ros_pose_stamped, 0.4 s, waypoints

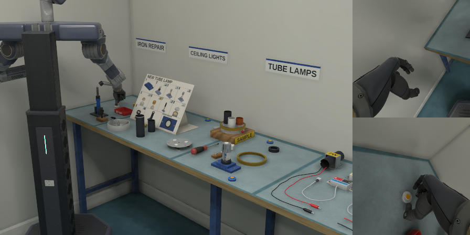R 699 -203 20, 0 0 -100, 100 1 0, 28, tips 16 17 107, 16 77 107, 6 44 74, -10 40 66, -21 39 59. L 338 178 159, 0 0 -100, -94 -34 0, 52, tips 14 -13 124, 23 -80 126, 6 -80 126, -10 -41 66, -22 -40 59. Base. Camera -2120 -723 858, 95 4 -31, 4 -100 0
right_pose: {position: {x: 0.6993, y: -0.2026, z: 0.0203}, orientation: {x: 0.705, y: 0.709, z: 0.001, w: 0.001}}
right_gripper: {position: 0.0282}
right_thumb: {thumb_x: 0.0160, thumb_y: 0.0171, thumb_z: 0.1071}
right_index: {index_x: 0.0160, index_y: 0.0771, index_z: 0.1074}
right_middle: {middle_x: 0.0062, middle_y: 0.0435, middle_z: 0.0742}
right_ring: {ring_x: -0.0098, ring_y: 0.0401, ring_z: 0.0660}
right_little: {little_x: -0.0213, little_y: 0.0388, little_z: 0.0593}
left_pose: {position: {x: 0.3376, y: 0.1779, z: 0.1595}, orientation: {x: -0.818, y: 0.575, z: 0.000, w: 0.000}}
left_gripper: {position: 0.0516}
left_thumb: {thumb_x: 0.0145, thumb_y: -0.0134, thumb_z: 0.1244}
left_index: {index_x: 0.0234, index_y: -0.0798, index_z: 0.1256}
left_middle: {middle_x: 0.0062, middle_y: -0.0802, middle_z: 0.1255}
left_ring: {ring_x: -0.0099, ring_y: -0.0407, ring_z: 0.0662}
left_little: {little_x: -0.0216, little_y: -0.0395, little_z: 0.0591}
base: {forward: 0.0000, left: 0.0000, turn_left: 0.000}

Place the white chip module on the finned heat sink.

right_pose: {position: {x: 0.7015, y: -0.2001, z: -0.0069}, orientation: {x: 0.706, y: 0.709, z: 0.001, w: 0.001}}
right_gripper: {position: 0.0283}
right_thumb: {thumb_x: 0.0160, thumb_y: 0.0168, thumb_z: 0.1071}
right_index: {index_x: 0.0160, index_y: 0.0773, index_z: 0.1074}
right_middle: {middle_x: 0.0062, middle_y: 0.0438, middle_z: 0.0748}
right_ring: {ring_x: -0.0099, ring_y: 0.0404, ring_z: 0.0665}
right_little: {little_x: -0.0215, little_y: 0.0388, little_z: 0.0602}
left_pose: {position: {x: 0.3375, y: 0.1781, z: 0.1595}, orientation: {x: -0.818, y: 0.575, z: 0.000, w: 0.000}}
left_gripper: {position: 0.0511}
left_thumb: {thumb_x: 0.0145, thumb_y: -0.0129, thumb_z: 0.1244}
left_index: {index_x: 0.0237, index_y: -0.0802, index_z: 0.1256}
left_middle: {middle_x: 0.0061, middle_y: -0.0805, middle_z: 0.1255}
left_ring: {ring_x: -0.0099, ring_y: -0.0407, ring_z: 0.0658}
left_little: {little_x: -0.0214, little_y: -0.0395, little_z: 0.0588}
base: {forward: -0.0001, left: -0.0003, turn_left: 0.000}
